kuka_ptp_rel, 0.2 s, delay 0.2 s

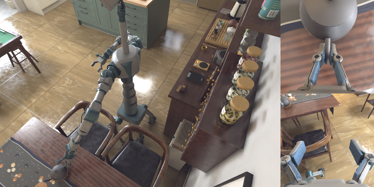R joints 67 40 -89 137 -152 35 44, 337 80 1044, 27 87 -41, 95 -30 -2, 96. L joints 90 109 -145 59 -63 17 15, 42 889 812, 15 45 -88, 95 -32 0, 8. Torso joints 416. Base. Camera -661 903 2268, 30 -51 -81, -87 -49 -1

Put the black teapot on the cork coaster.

L: GRIP(44.2)
